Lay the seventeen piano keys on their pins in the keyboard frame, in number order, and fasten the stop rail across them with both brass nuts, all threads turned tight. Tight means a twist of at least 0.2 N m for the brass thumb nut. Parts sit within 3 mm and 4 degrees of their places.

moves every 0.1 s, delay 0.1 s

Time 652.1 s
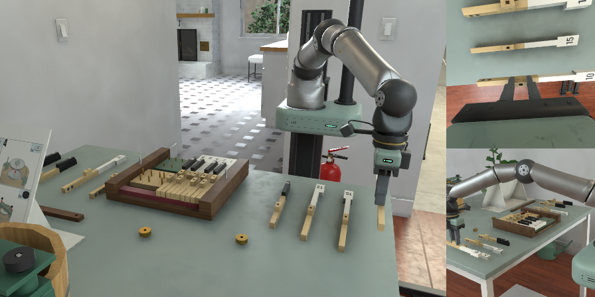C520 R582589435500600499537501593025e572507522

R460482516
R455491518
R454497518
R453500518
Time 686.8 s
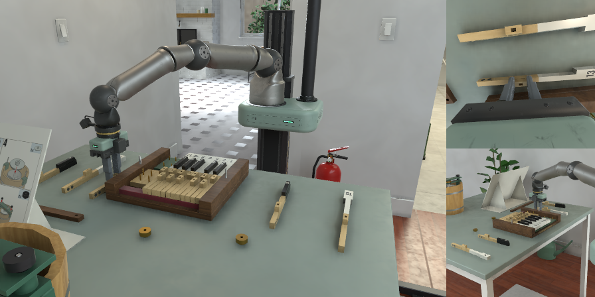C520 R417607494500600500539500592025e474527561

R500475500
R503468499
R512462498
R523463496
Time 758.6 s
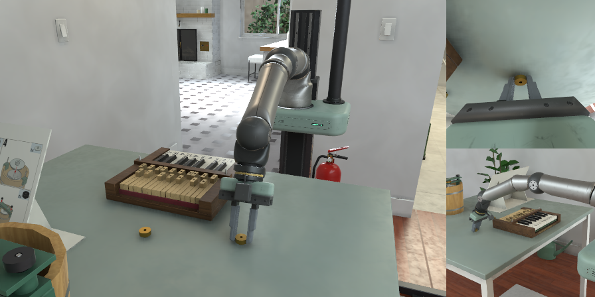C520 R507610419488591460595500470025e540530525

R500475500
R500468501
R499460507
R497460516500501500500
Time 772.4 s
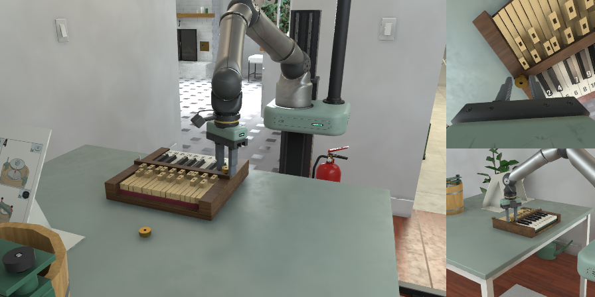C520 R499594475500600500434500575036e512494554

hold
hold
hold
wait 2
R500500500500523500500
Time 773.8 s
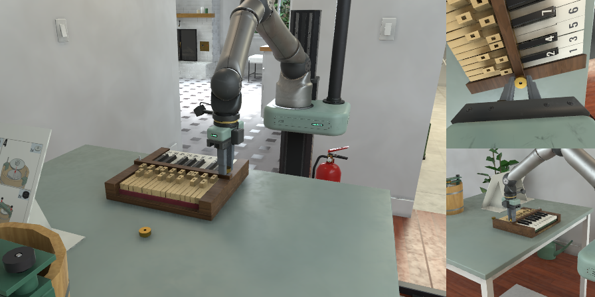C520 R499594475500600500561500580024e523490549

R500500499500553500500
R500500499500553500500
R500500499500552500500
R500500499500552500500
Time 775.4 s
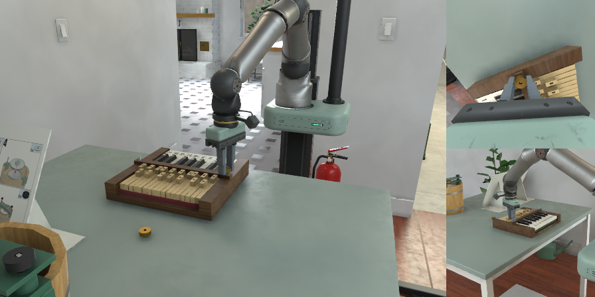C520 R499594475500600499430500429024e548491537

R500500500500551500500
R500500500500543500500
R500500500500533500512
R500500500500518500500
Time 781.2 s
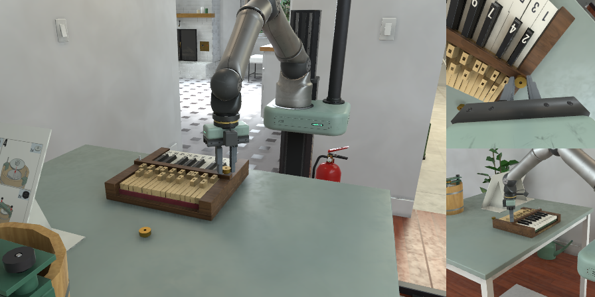C520 R499594475500600500598500521024e528489547

R500500500500553500500
R500500500500552500500
R500500500500552500500
R500500500500553500500
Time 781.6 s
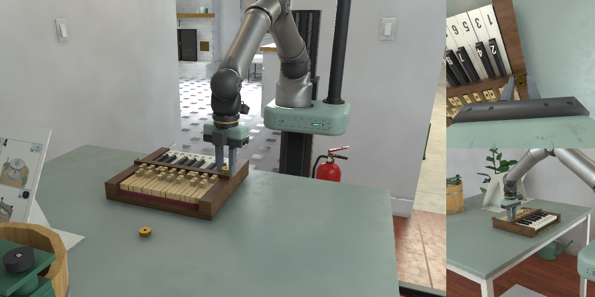C520 R499594475500600500582500443024e534488544

R500500500500553500500
R500500500500552500500
R500500500500552500500
R500500500500553500500
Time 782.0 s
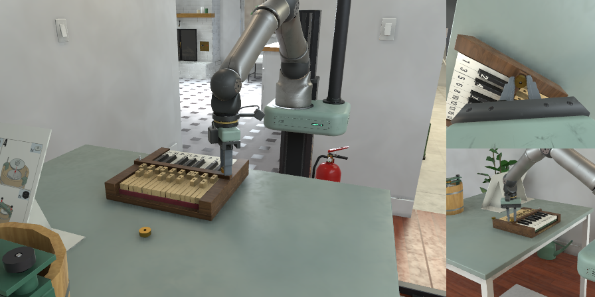C520 R499595475500600500514500401024e541489541

R500500500500553500500
R500500500500552500500
R500500500500553500500
R500500500500553500500
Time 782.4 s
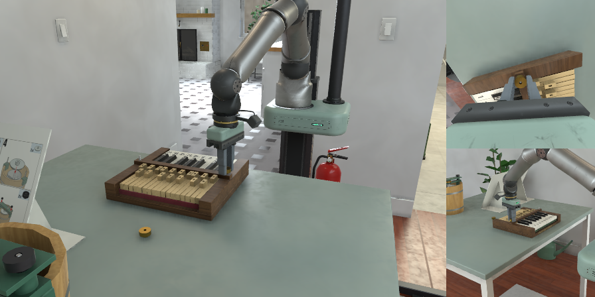C520 R499595475500600499438500422024e547491538

R500500500500552500500
R500500500500551500500
R500500500500544500500
R500500500500533500512
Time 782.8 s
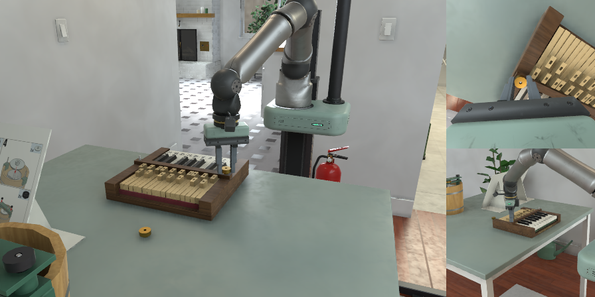C520 R499595475500600499401500489024e553493535

R500500500500518500500
hold
hold
hold
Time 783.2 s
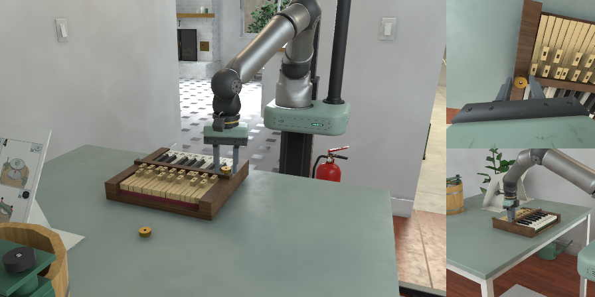C520 R499595475500600499401500513036e555495534

hold
R500500500501477500500
R500500500501455500500
R500500500500448500500
R500500500500447500500
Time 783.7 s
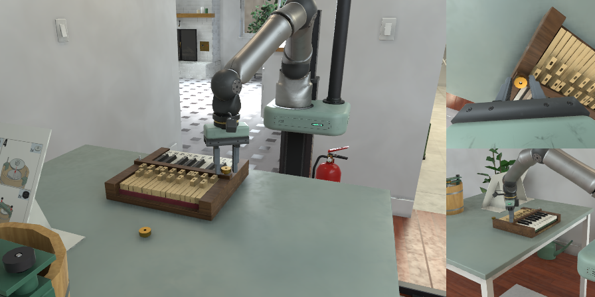C520 R499595475500600500405500469036e553494535

R500500500500447499500
R500500500500448499500
R500500500500448500500
R500500500500447500500
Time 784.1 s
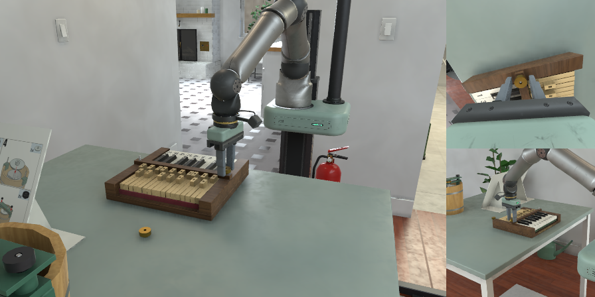C520 R499595475500600500458500409036e546491538

R500500500500447500500
R500500500500448500500
R500500500500448499500
R500500500500447499500
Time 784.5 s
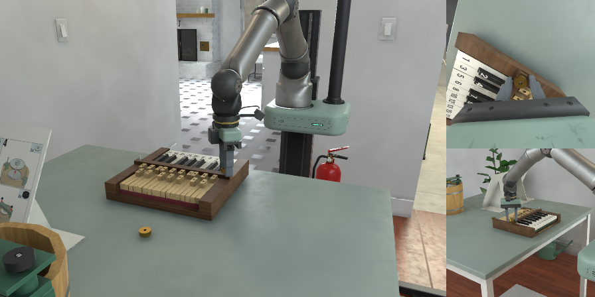C520 R499595475500600500538500407036e540489541

R500500500500448500500
R500500500500448500500
R500500500500447500500
R500500500500447500500
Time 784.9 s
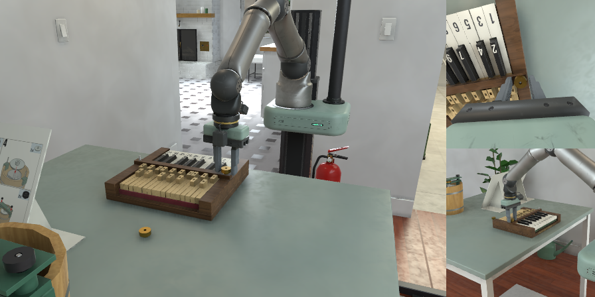C520 R499595475500600500593500464036e533489544

R500500500500448500500
R499500500500448500500
R500500500500447500500
R500500500500448500500
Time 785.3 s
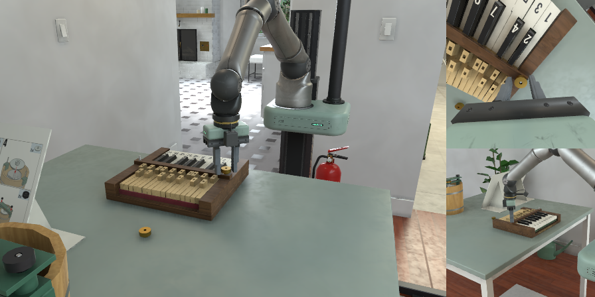C520 R499595475500600500590500543036e527489547

R500500500500448500500
R500500500500448500500
R500500500500447500500
R500500500500447500500
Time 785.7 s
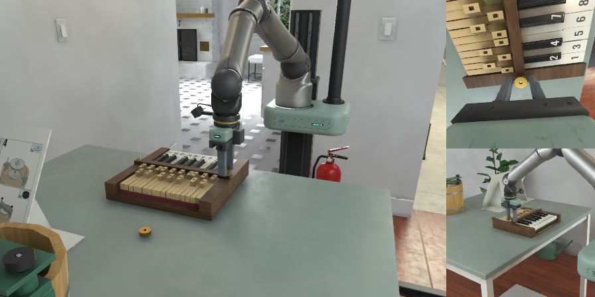C520 R499595475499600500530500595036e521490550

R500500500500447500500
R500501500500449500500
R500500500500457500500
R500500500500467500500
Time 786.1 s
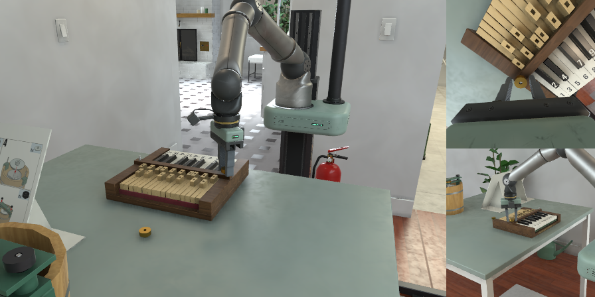C520 R499595475499600500454500589036e515493553

R500500500500482500500
hold
hold
R500500500500500500477
hold
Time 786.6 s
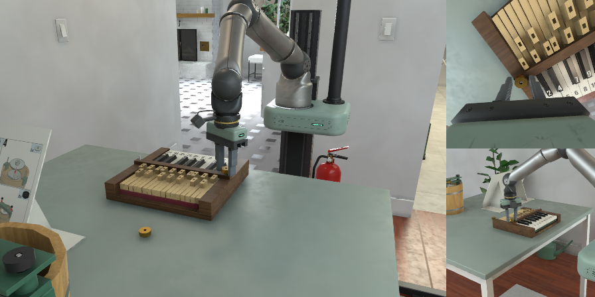C520 R499595475499600500434500575036e512494554

hold
hold
hold
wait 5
R500500500500523499500
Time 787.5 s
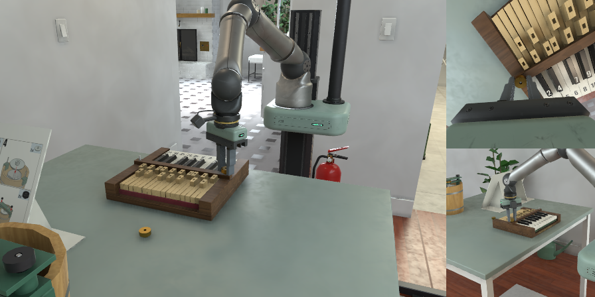C520 R499595475499600500434500576024e512494554

R500500500500546499500
R500500500500552500500
R500500500500552500500
R500500500500552500500
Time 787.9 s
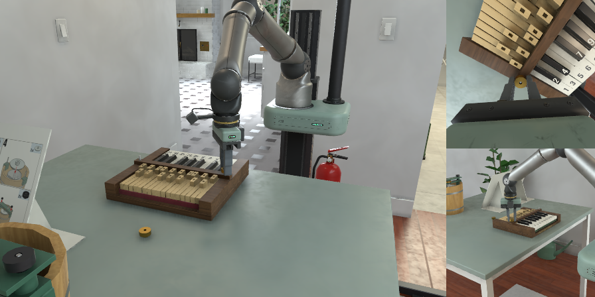C520 R499595475500600500484500599024e516492552

R500500500500553500500
R500500500500553500500
R500500500500552500500
R500500500501552500500
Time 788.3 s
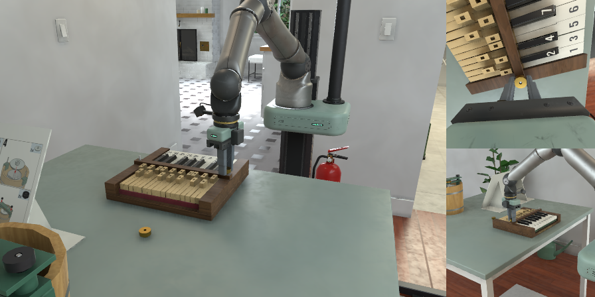C520 R499595475500600500561500579024e523490549

R500500500501553500500
R500500500500553500500
R500500500500553500500
R500500500501552500500
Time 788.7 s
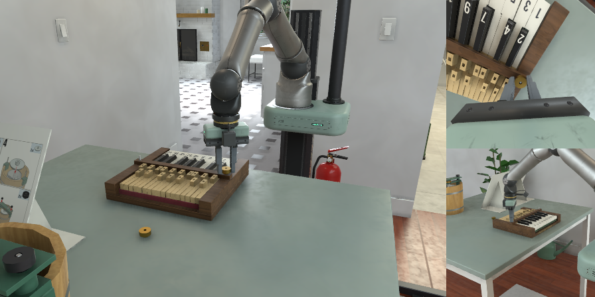C520 R499595475500600500600500510024e529489546

R500500500501552500500
R500500500500553500500
R500500500500553500500
R500500500500552500500
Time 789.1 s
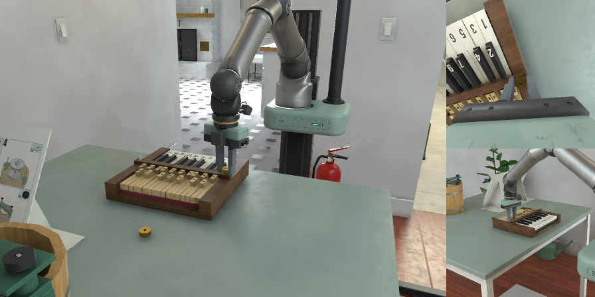C520 R499595475501600500575500434024e536489543

R500500500500552500500
R500500500500553500500
R500500500501553500500
R500500500501553500500
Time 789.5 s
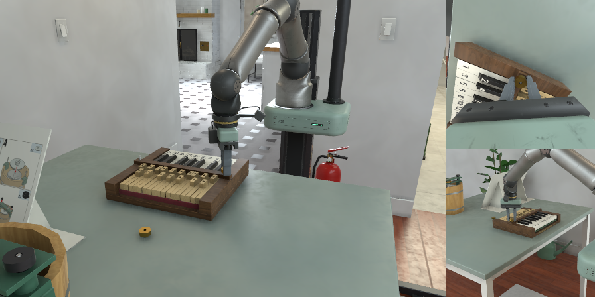C520 R499595475501600500504499400024e542489540

R500500500500552500500
R500500500500552500500
R500500500501553500500
R500500500501553500500
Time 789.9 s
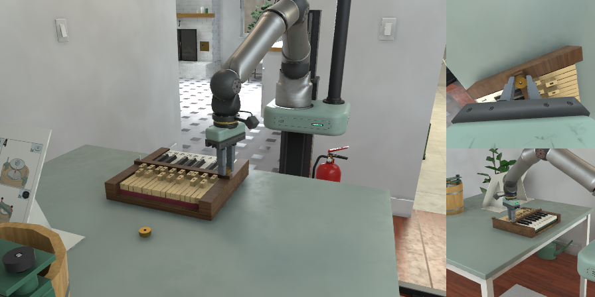C520 R499595475501600499430500429024e548491537

R500500500501551500500
R500500500500543500500
R500500500500533500512
R500500500500518500500
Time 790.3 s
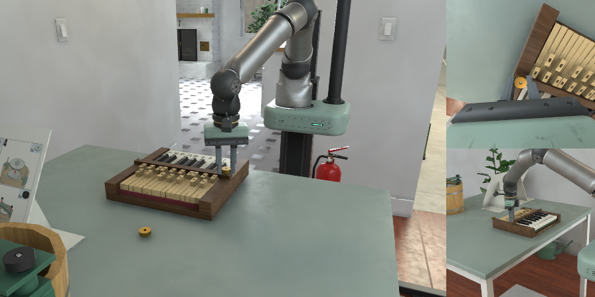C520 R499595475500600499400500496024e554494534

hold
hold
hold
hold
R500500500500477500500
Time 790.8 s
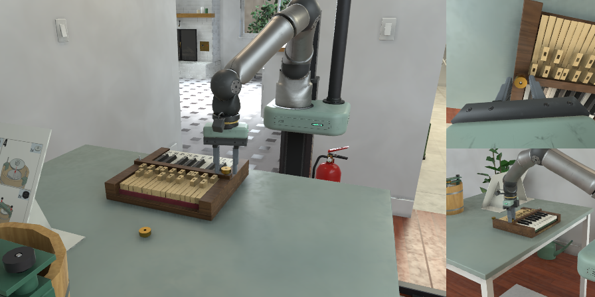C520 R499595475500600499401500512036e555495533

R500500500500455500500
R500500500500448500500
R500500500500447500500
R500500500500447500500
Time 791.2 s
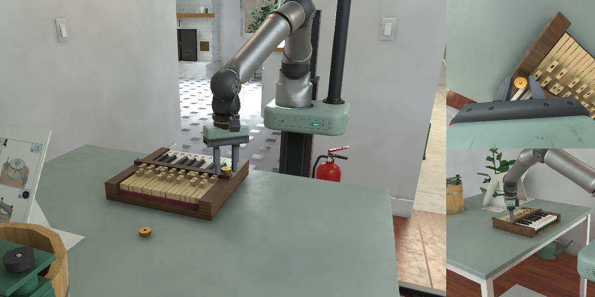C520 R499595475500600500409500459036e551493535

R500500500500447500500
R500500500500447500500
R500500500500447500500
R500500500500447500500
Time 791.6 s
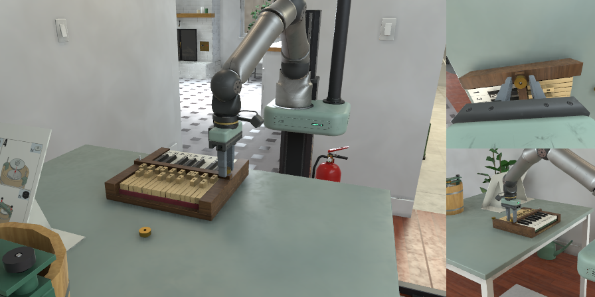C520 R499595475500600500469500405036e545490539

R500500500500447500500
R499500500500448500500
R500500501500447500500
R500500500500447500500
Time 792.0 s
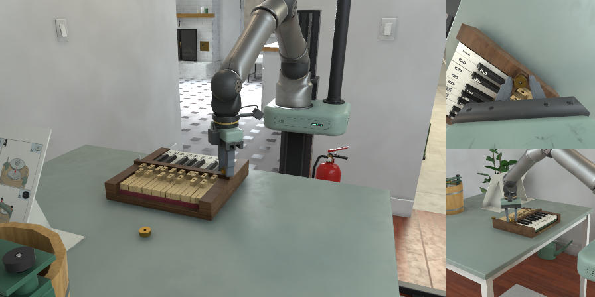C520 R499595475500600500548500412036e538489542

R500500500500447500500
R500500500500448500500
R500500500500447500500
R500500500501447500500
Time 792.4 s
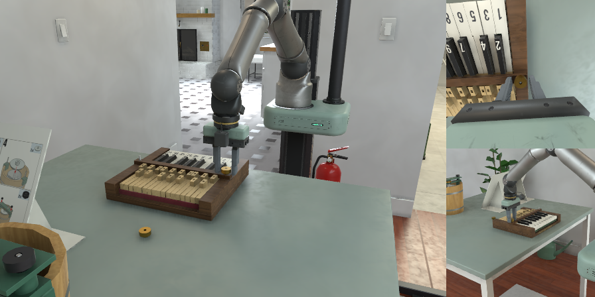C520 R499595475500600500597500475036e532489545

R500500500501447500500
R500500500500448500500
R500500500500448500500
R500500500500447499500
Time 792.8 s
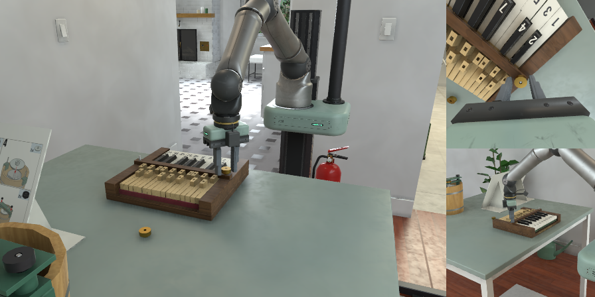C520 R499595475500600500584500554036e525489548

R500500500500447499500
R500500500500447500500
R500500500500447500500
R500501500500447500500
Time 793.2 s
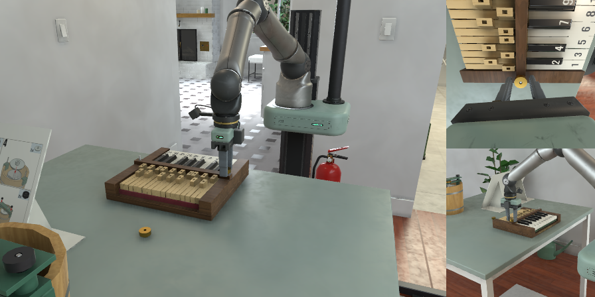C520 R499595475500600500517500598036e519491551

R500500500499449500500
R500500500499457500500
R500500500500467500500
R500501500500482500500
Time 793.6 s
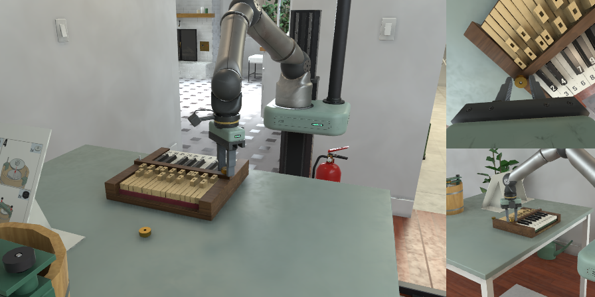C520 R499595475500600500445500584036e513493554

R500500500500495500500
hold
R500500500500500500477
hold
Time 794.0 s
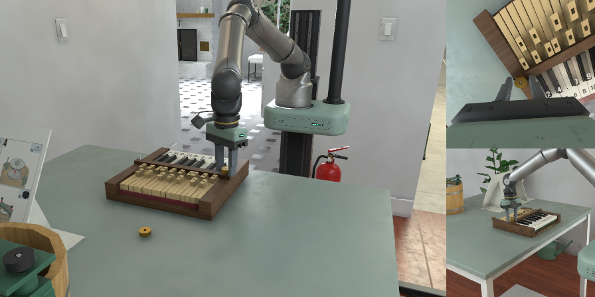C520 R499595475500600500432500573036e512494554

hold
hold
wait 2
R500500500500521500500
R500500500500542500500
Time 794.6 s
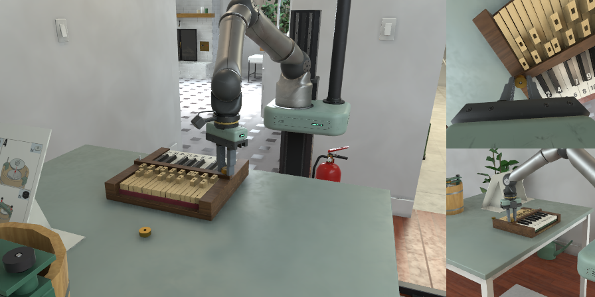C520 R499595475500600500432500573024e512494554

R500500500500549500500
R500500500500549500500
R500500500500549500500
R500500500500549500500
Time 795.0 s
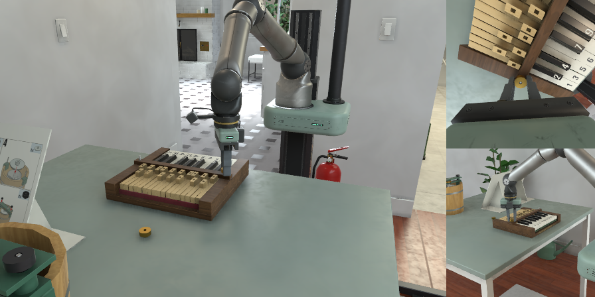C520 R499595475500600500495500600024e517492552

R500500500500549500500
R500500500500549500500
R500500500500549500500
R500500500500549500500
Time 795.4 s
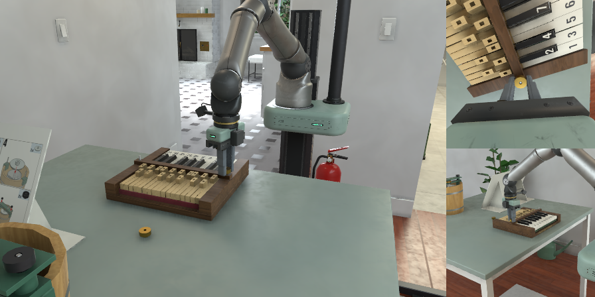C520 R499595475500600500566500575024e523490549

R500500500500549500500
R500500500501549500500
R500500500501549500500
R500500500500549500500
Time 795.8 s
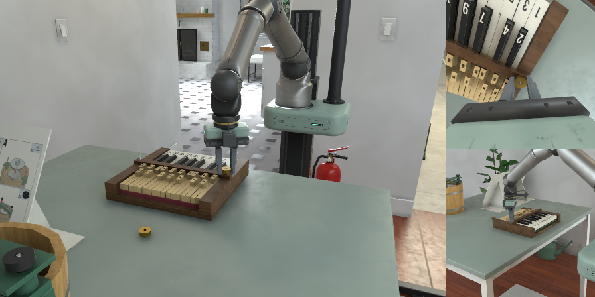C520 R499595475500600500600500500024e531489545

R500500500500549500500
R500500500500549500500
R500500500500549500500
R500500500500547500500
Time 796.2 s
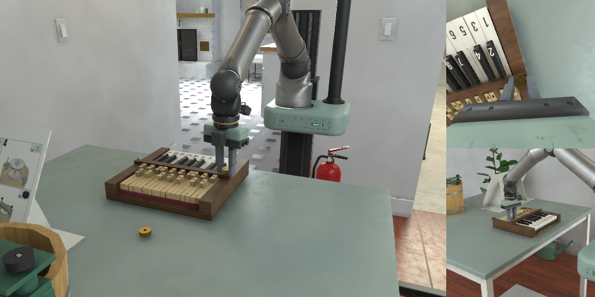C520 R499595475500600500578500438024e535489543

R500500500500541500500
R500500500500534500500
R500500500500526500500
R500500500500520500500
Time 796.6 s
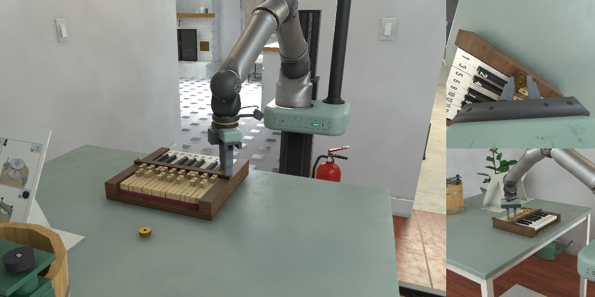C520 R499595475500600500526500403024e540489541

R500500500500518500500
R500500500500517500500
R500500500500517500500
R500500500500517500500
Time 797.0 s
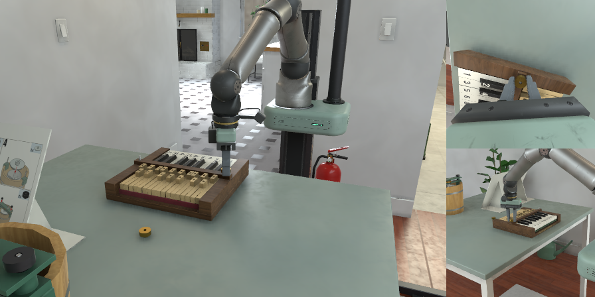C520 R499595475500600500497500400024e543490540

R500500500500517500500
R500500500500517500500
R500500500500511500500
hold
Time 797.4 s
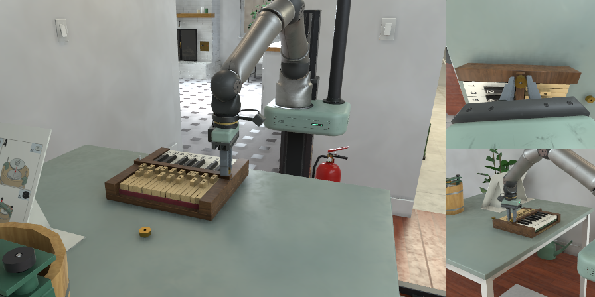C520 R499595475500600500472500404024e544490539

hold
R500500500500509500500
R500500500500516500500
R500500500500512500500
